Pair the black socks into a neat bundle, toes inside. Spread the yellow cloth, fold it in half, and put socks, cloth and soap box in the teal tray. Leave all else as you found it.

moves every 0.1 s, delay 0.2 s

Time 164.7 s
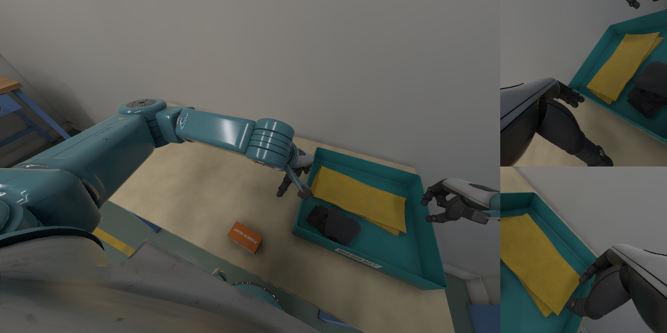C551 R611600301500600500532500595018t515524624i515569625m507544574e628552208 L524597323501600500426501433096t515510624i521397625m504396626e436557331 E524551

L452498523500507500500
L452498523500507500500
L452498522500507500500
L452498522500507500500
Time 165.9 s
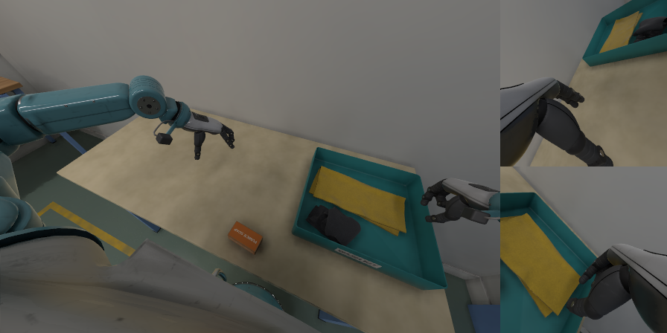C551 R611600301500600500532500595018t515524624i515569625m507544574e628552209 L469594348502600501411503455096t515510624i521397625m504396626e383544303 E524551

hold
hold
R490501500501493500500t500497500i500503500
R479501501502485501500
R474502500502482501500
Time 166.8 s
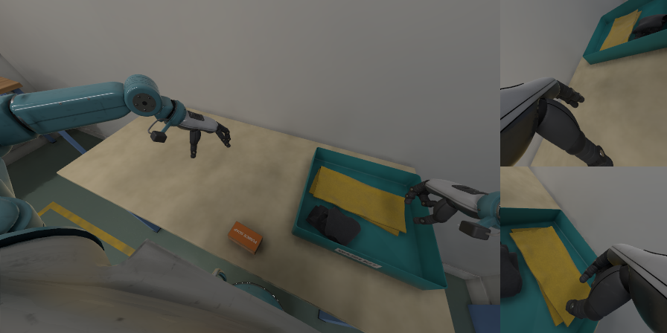C551 R600600301499600503505497600022t515521624i515572625m507544574e628553208 L467595349502600501410502455096t515510624i521397625m504396626e382544303 E524551

R475502501502482501500
R474502501502482501500
R474503500502481501500
R475504500502481501500
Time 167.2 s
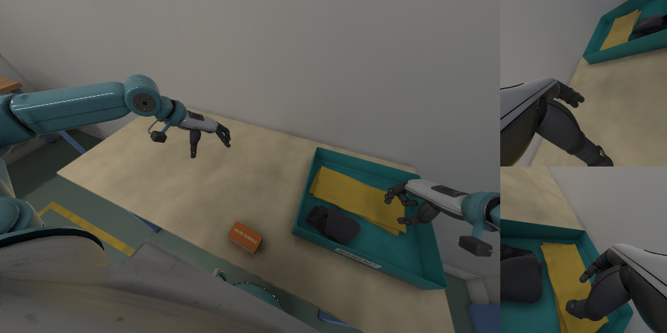C551 R589601301497600505477494597022t515521624i515572625m507544574e628555211 L467595349502600501410502455096t515510624i521397625m504396626e382544303 E524551

R475506501502482501500
R476507501502482501500
R476508501502481501500
R477509501502481501500
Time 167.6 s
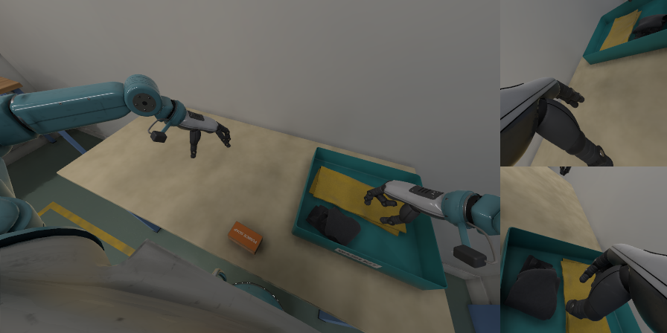C551 R578603302494600507452491587022t515521624i515572625m507544574e627558215 L467595349502600501410502455096t515510624i521397625m504396626e382544303 E524551

R477510501502482501500e496507516
R477512501502482501500e496507516
R478513501502482501500
R480513501501486501500
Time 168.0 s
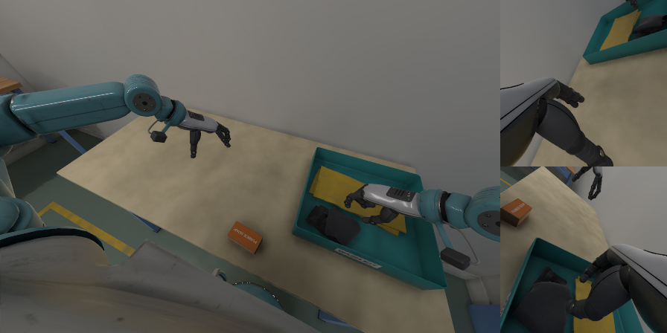C551 R567607302491599508430488570022t515521624i515572625m507544574e626561222 L467595349502600501410502455096t515510624i521397625m504396626e382544303 E524551

R482511500501491500500
R488507500500495500500
hold
hold
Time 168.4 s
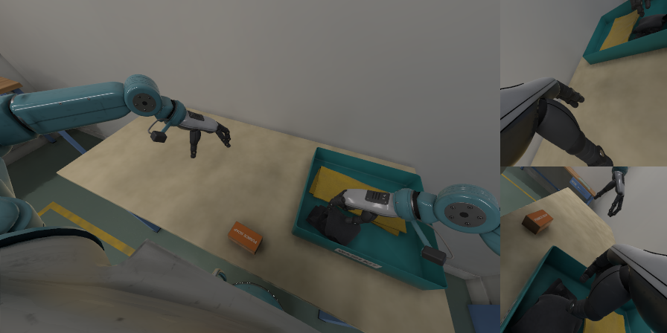C551 R559612302489599508418486556022t515521624i515572625m507544574e623565227 L467595349502600501410502455096t515510624i521397625m504396626e382544303 E524551

hold
R503511499500503500500t500502500
R505523499500505500500t500507499i500495499m500500499
R506529499501505500500t500502500i500499500m499500500
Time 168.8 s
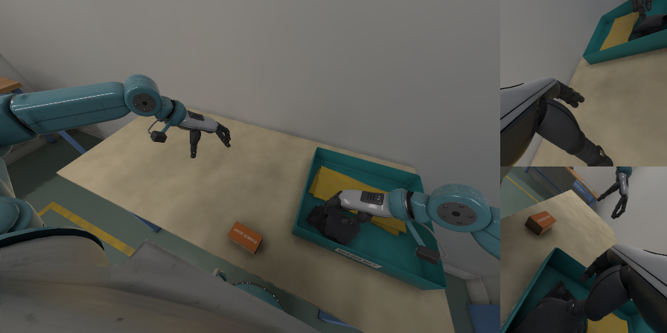C551 R559613302488599508418486556022t515521624i515572625m507544574e623565226 L467595349502600501410502455096t515510624i521397625m504396626e382544303 E524551

R504527500501504500500t500504500i500497500
R502523500t500510498i501491498m500500498
R501517500500501500500t500501500i500497500m500500501
R501509499t500502501i500498501
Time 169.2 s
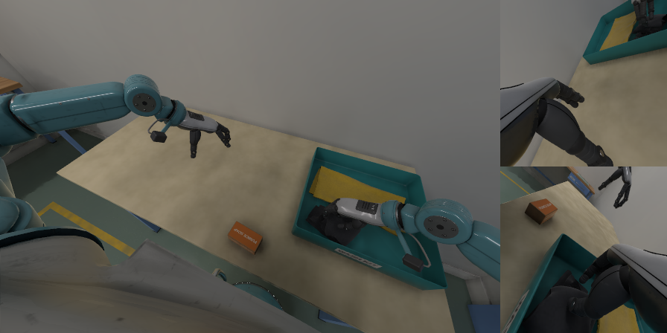C551 R561625302489599509422486561016t515525624i515570625m506544574e622570224 L467595349502600501410502455096t515510624i521397625m504396626e382544303 E524551

R502503498t500500501i499501501
R502501498i500497501
R502500498t500504500i500496500
R502500498i500495500
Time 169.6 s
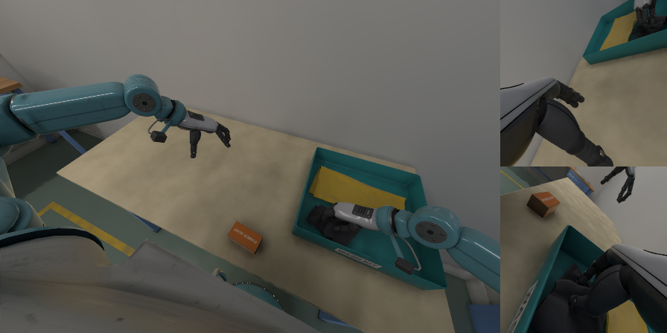C551 R562628302489599509422486561010t515530624i515566625m506543574e622570223 L467595349502600501410502455096t515510624i521397625m504396626e382544303 E524551

R502500499t500503501i500494500
R502501499t500503500
R503501498t500504500i501495500
R503500498t500505500i501494500
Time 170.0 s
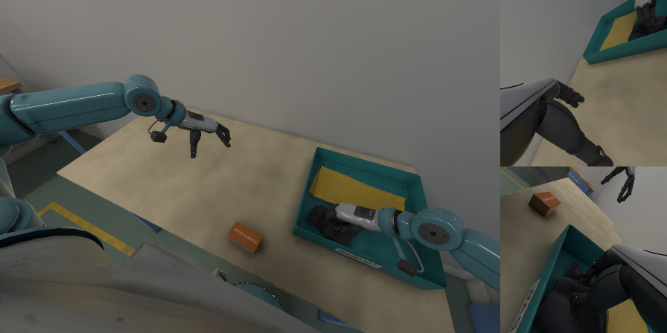C551 R562628301489599509422486561003t515534624i515561626m506544574e622570223 L467595349502600501410502455096t515510624i521397625m504396626e382544303 E524551

R502500498i501494500
R502500498t500504500i501493499
Rt500505500i501492499
R501501499t500507500i501492498
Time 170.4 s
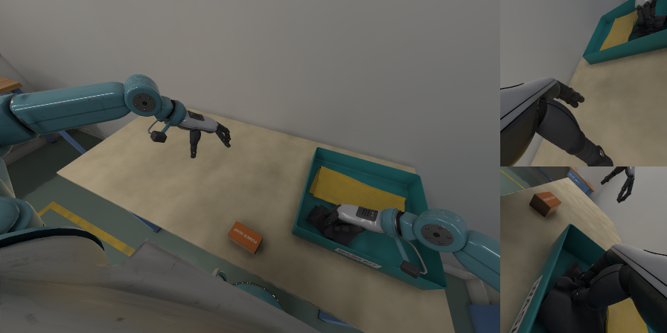C551 R563628300489599509422486561000t515538625i516557627m506544574e622570221 L467595349502600501410502455096t515510624i521397625m504396626e382544303 E524551

R501501500i500497499
Rt501515495i502484495m500500498
Rt502526488i505472488m500500497
Rt504533482i507463481
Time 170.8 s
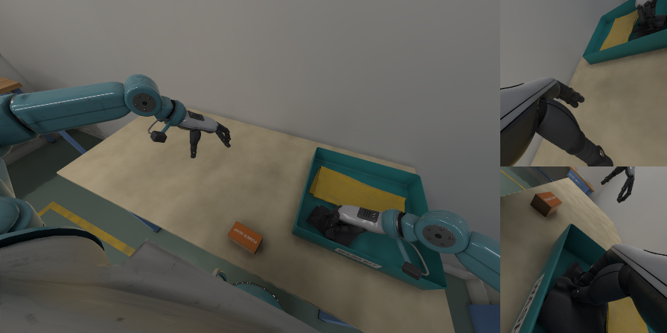C551 R564628300489599509422486561000t515540626i516557627m506544575e622570221 L467595349502600501410502455096t515510624i521397625m504396626e382544303 E524551

R499499500m500500497
R498496501t504534483m500500497
R497492503m500500497
R496490504m500500497
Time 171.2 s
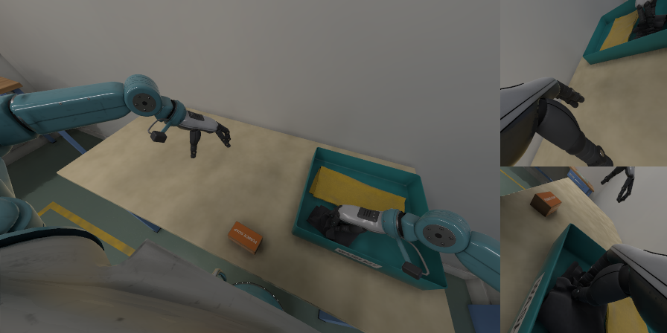C551 R563628300489599509422486561000t515540625i517554626m506544571e622569221 L467595349502600501410502455096t515510624i521397625m504396626e382544303 E524551

R496490504m500500497
R497494503m500500497
Rm500500497
Rm500500497
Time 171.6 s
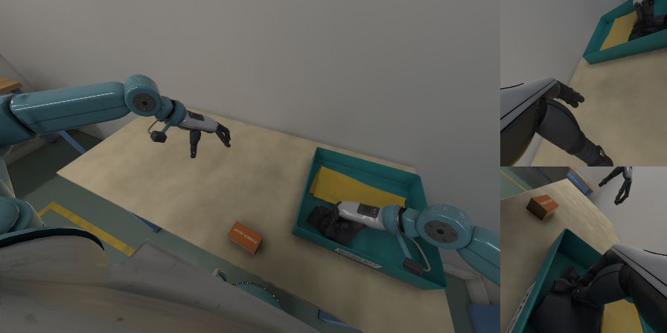C551 R562624301489599509422486561000t515540625i517554626m506544567e622569223 L467595349502600501410502455096t515510624i521397625m504396626e382544303 E524551

hold
Rm500501498
R500499500
R496499504500500501500
R492498507501500501500
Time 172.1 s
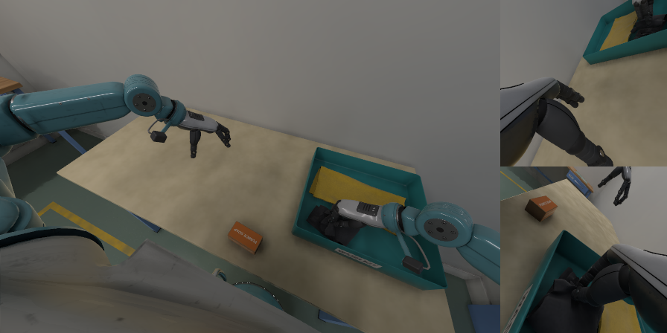C551 R562624302489599509422486561000t515540625i517554626m506544563e622569223 L467595349502600501410502455096t515510624i521397625m504396626e382544303 E524551

R491499509502500502500
R490500510502500502500
R491502510502500502500
R491503509
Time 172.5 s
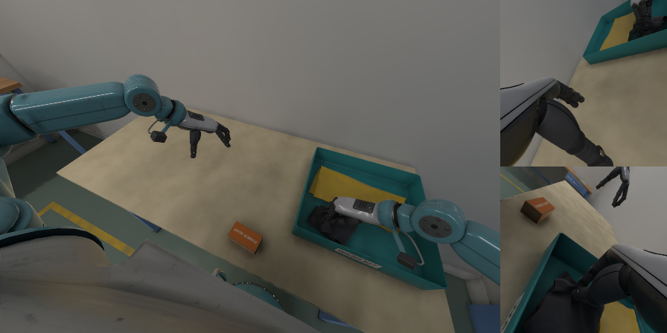C551 R559623305487599511423483561000t515540625i517554626m506545563e621571226 L467595349502600501411502455096t515510624i521397625m504396626e382544303 E524551

R491505508501500502500
R492506507501500502500
R495504505
R498501502501500500500
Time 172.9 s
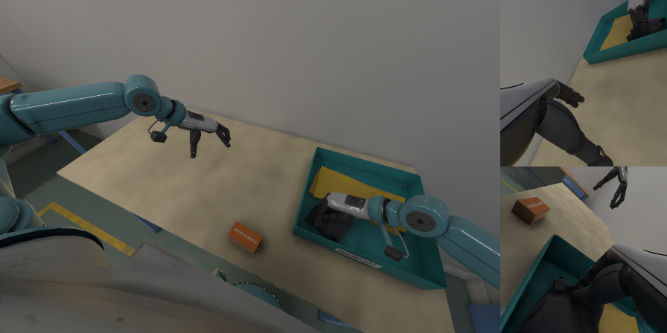C551 R555625309484598512423480561000t515540625i517554626m506545563e619573230 L467595349502600501410502455096t515510624i521397625m504396626e382544303 E524551

hold
hold
R500500501i506467482
R499500501t502523489i504476489m500500502
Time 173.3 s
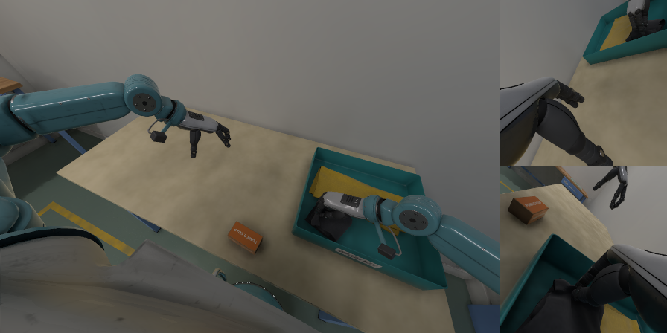C551 R554625309484598513423479560000t515540625i517554626m506545563e618574230 L467594349502600501410502455096t515510624i521397625m504396626e382544303 E524551

R498499502t500503497i500497497m500500506e500497504
R497499502t500489499i499514500m500497509
Rt500487499i499515499m500499508
R498500501t500485500i499515499
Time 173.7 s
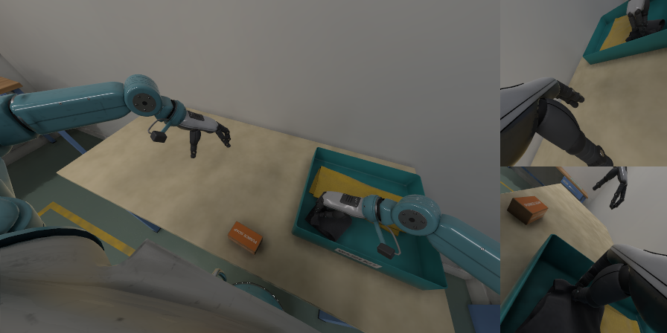C551 R553625310484598513423479560000t515538624i516555626m506544567e618573231 L467595349502600501410502455096t515510624i521397625m504396626e382544303 E524551

R498499502t500493500i499506499m500500502
R498499502t500498500i499500500m500500502
hold
R499500501t500501500
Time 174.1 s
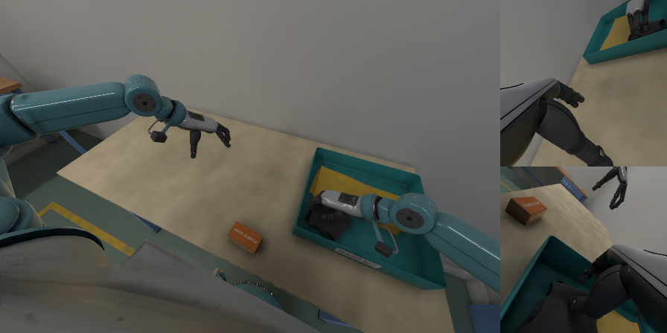C551 R552625311484598513423479560016t515525624i515569625m506543573e618574232 L467595349502600501410502455096t515510624i521397625m504396626e382544303 E524551

Ri500499500
hold
hold
R500486499
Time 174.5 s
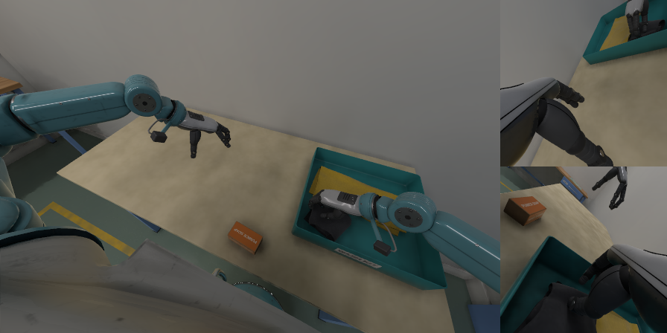C551 R552625311484598513423479560015t515526624i515568625m506543574e618574232 L467595349502600501410502455096t515510624i521397625m504396626e382544303 E524551

R499471499499500500500
R493460498497499500500
R484458497495498499500t500496500i500503500
R470469493493496499500t500491500i500509500
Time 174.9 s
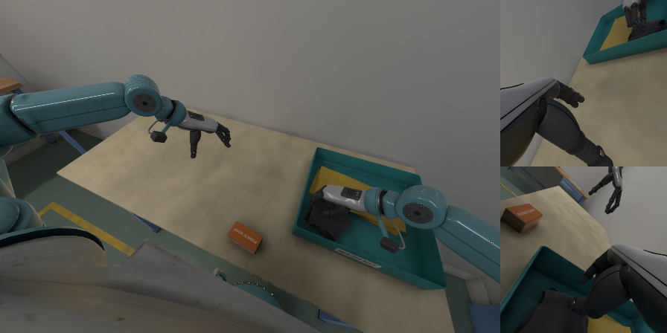C551 R551614311484598512423480560015t515526624i515568625m506543574e619570234 L467595349502600501410502455096t515510624i521397625m504396626e382544303 E524551

R458484490492495499500t500486500i500514500
R451495488491495498500t500483500i500517500
R450501487491496498500t500481500i500518500e478503535
R450503487492496499500t500481500i500518500e475504534
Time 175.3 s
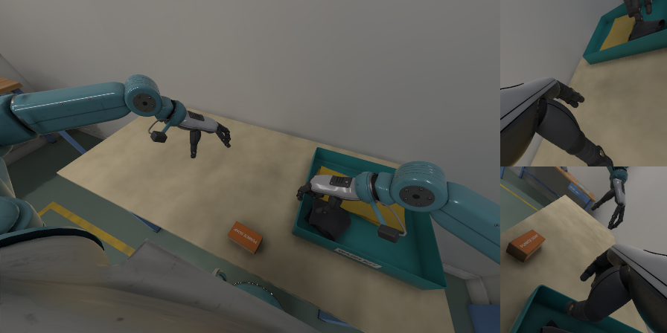C551 R535606306486599499419489557034t515513624i515581625m506543574e614568246 L467595349502600501411502455096t515510624i521397625m504396626e382544303 E524551

R450504487492496499500t500482499i500514499e471506533
R450508487492496499500t500486499i500512498e468508531
R452512487493496499500
R458515487
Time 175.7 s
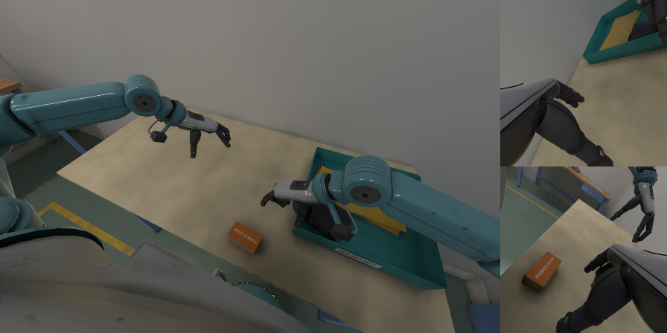C551 R513608300488598486415497553066t515491624i515601625m506543574e602570260 L467595349502600501411502455096t515510624i521397625m504396626e382544303 E524551

R465517488499499500500
R473516490
R480513492
R489508495
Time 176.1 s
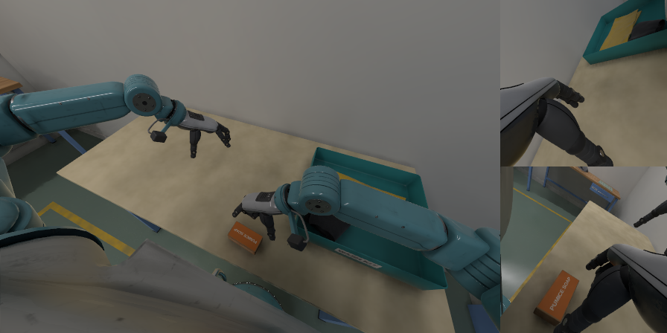C551 R498615295490598482414500551072t515488623i515605624m506543574e591576266 L467594349502600501410502455096t515510624i521397625m504396626e382544303 E524551

hold
hold
hold
hold
hold
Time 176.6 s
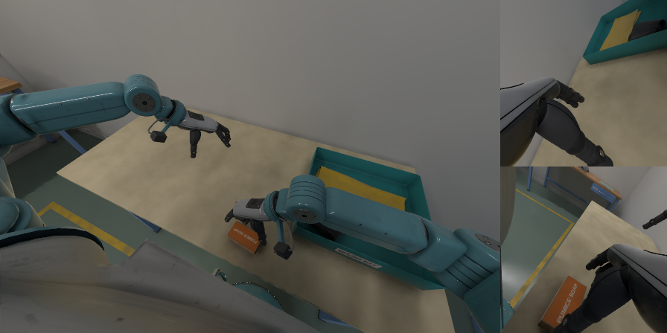C551 R495617293489598483414500551072t515488623i515605624m506543574e589578266 L467594349502600501410502455096t515510624i521397625m504396626e382544303 E524551

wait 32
Rt500498500i501504499m500501503
Rt500491496i502511495m499506516
Rt500484491i504517490m498536538
Rt500480486i505520485m498569535
Rt502484487m499580515
Ri503509491
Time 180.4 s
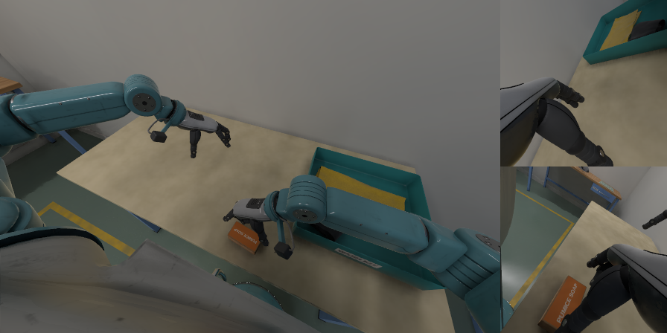C551 R495617293489598483414500551096t515476617i518617618m505559603e589578266 L467594349502600501410502455096t515510624i521397625m504396626e382544303 E524551

Rt498496496m500526492
Rt498499499
R500501500t499501501i500499501m500500501
R500510500t500507506i500493506m500493506
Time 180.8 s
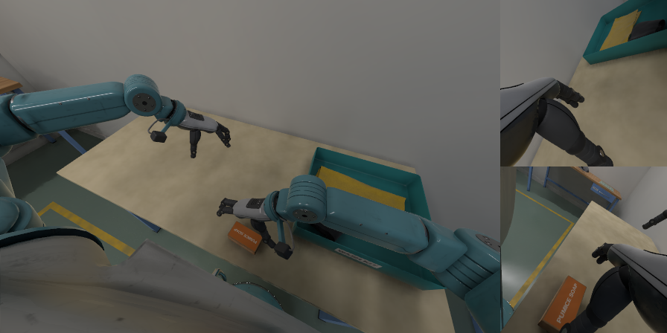C551 R495617293489598483414500551096t515464607i521629607m504629609e589578266 L467594349502600501410502455096t515510624i521397625m504396626e382544303 E524551

R500520499500499500500t500512510i500489510m500488510
R501526499t500512509i500489509m500488509
R501528499t500509506i500490508m500493506
R500524499t500505503i500494504m500495504
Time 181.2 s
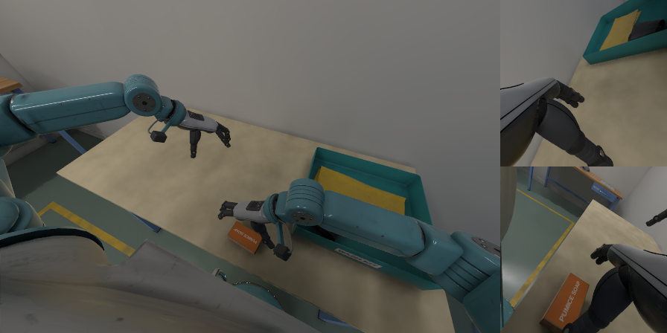C551 R495622293489598483414500550096t515472614i521622614m504622616e589581264 L467594349502600501410502455096t515510624i521397625m504396626e382544303 E524551

R500518500i500498501m500499501
R500511501t500497498i500496501m500497501
Rt500493495i500499500m500499500
Rt500498499
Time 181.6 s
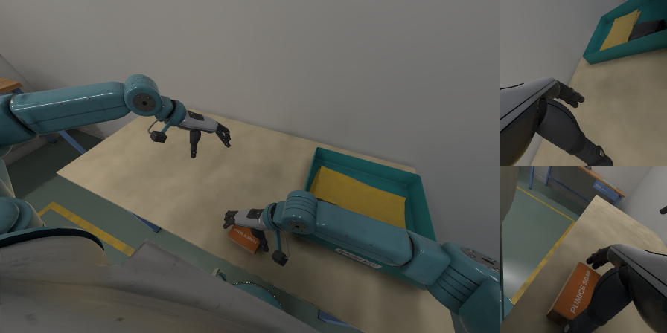C551 R495632293490598482414500550096t515479619i521614619m504616620e588584261 L467594349502600501410502455096t515510624i521397625m504396626e382544303 E524551

Rt500504502
Rt500507503i500498501m500498501
Rt500501500m500496502
Rt500503502i500497502m500495503
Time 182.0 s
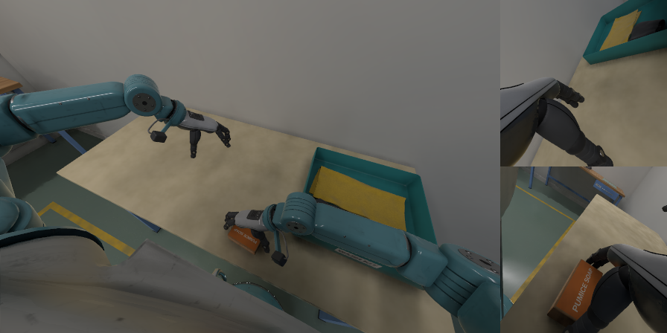C551 R495632293489598483414500550096t515478618i521613619m504615620e588584261 L467594349502600501410502455096t515510624i521397625m504396626e382544303 E524551

Ri500498502m500496503
Ri500498502m500496503
Rt500503501i500496502m500495502
Rt500506503i500494503m500494501
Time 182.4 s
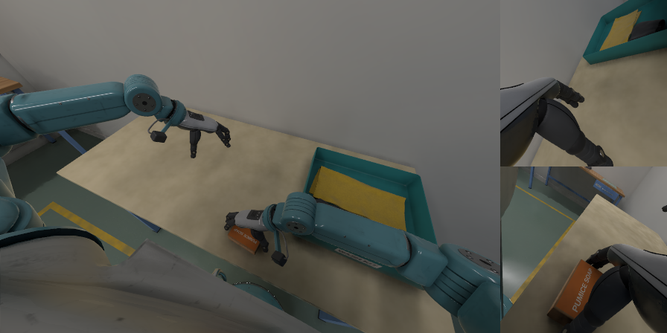C551 R495632293489598483414500550096t515481620i521611622m504610624e588584261 L467594349502600501410502455096t515510624i521397625m504396626e382544303 E524551

Rm500494501
Ri500496502m500495500
Rt501505502i500501500m500495500
Rt501500500m500496500
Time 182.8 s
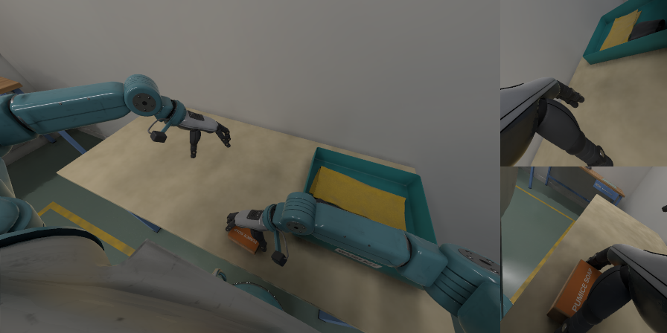C551 R495632293489598483414500550096t515486622i521606624m504603625e588584261 L467594349502600501410502455096t515510624i521397625m504396626e382544303 E524551

Rm500495500
Rt500504501i500498501m500499500
Rt500511504i500495502m500498500
Rt500512504m500499500
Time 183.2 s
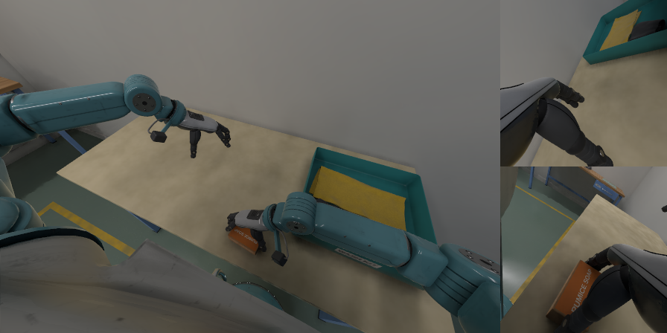C551 R495632293489598483414500550096t515483621i521607624m504599625e588584261 L467594349502600501410502455096t515510624i521397625m504396626e382544303 E524551

hold
Rm500497500
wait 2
R500498500
R500494500
R500491500
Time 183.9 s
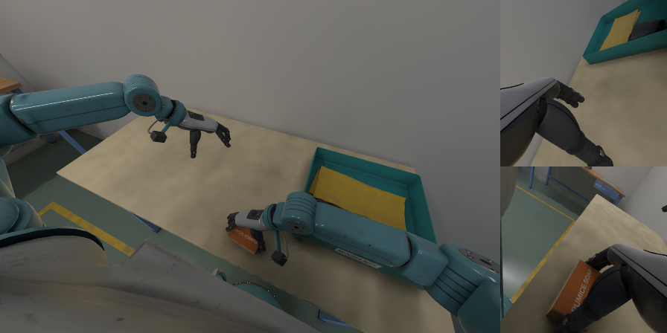C551 R495632293490598482414500550096t515487623i521606624m504600625e588584261 L467594349502600501410502455096t515510624i521397625m504396626e382544303 E524551

R500490500
R500493500i500495502m500496501
Rt500509503i500494502
Rt500511503
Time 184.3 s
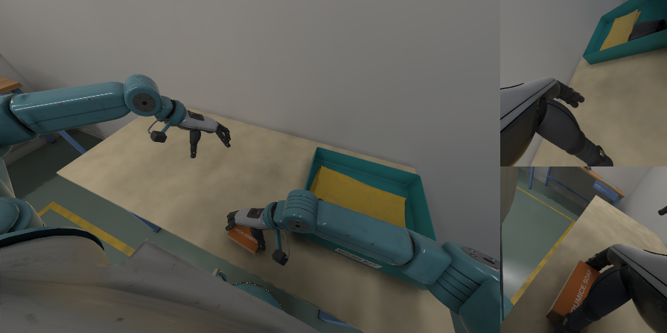C551 R495628293489598483414500550096t515488623i521605624m504599625e588583262 L467594349502600501410502455096t515510624i521397625m504396626e382544303 E524551

R500499501t500512503i499493502m500495500
R500498501
R502489502t500513503i499492502m500494500
R506477504t500514503i500492502m500494500
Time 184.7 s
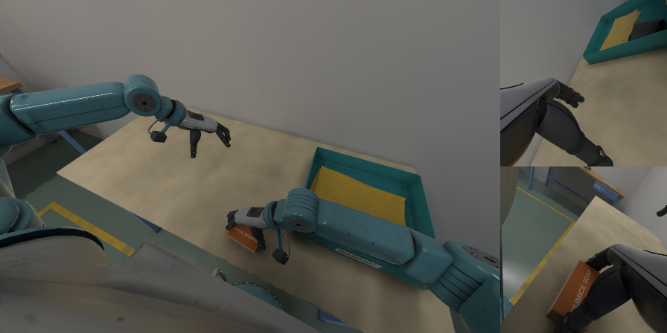C551 R495628293490598483414500550096t515489623i521604625m504599626e588583262 L467594349502600501410502455096t515510624i521397625m504396626e382544303 E524551

R512466506
R517460507t500515503i500492502m500492500
R525462507499499500500t500516503i500491502
R534470507e525476494
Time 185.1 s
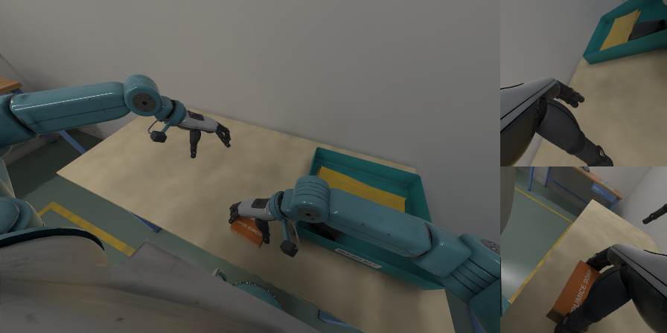C551 R500615295489598483414499550096t515490624i521603625m504599626e592576264 L467594349502600501410502455096t515510624i521397625m504396626e382544303 E524551

R541480505500499500500e529481486
R546489504500499500500e530487479
R548495503 L500500500
R548497503500499500500
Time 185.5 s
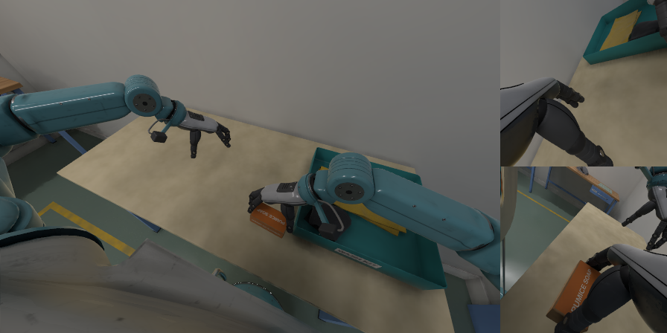C551 R517606298490598482413499549095t515491624i521602625m504599625e604568259 L467595349502600501410502455096t515510624i521397625m504396626e382544303 E524551

R548499501
R548500499499498499500
R548500497
R547500495500499500500
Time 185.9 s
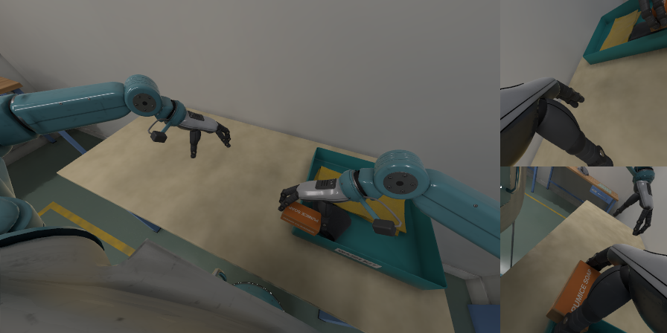C551 R537605298490598482412500548095t515491624i521602625m504599625e615566247 L467595349502600501410502455096t515510624i521397625m504396626e382544303 E524551

R547500492500499500500
R547500490
R547501490
R547501490500499500500e511489475
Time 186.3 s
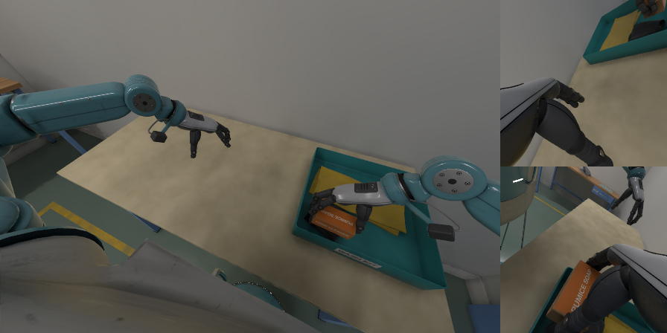C551 R558605295490598482411499546095t515491624i521602625m504599625e622563234 L467595349502600501410502455096t515510624i521397625m504396626e382544303 E524551

R547502489
R546503489499499499500
R544506489499499499500
R541510489
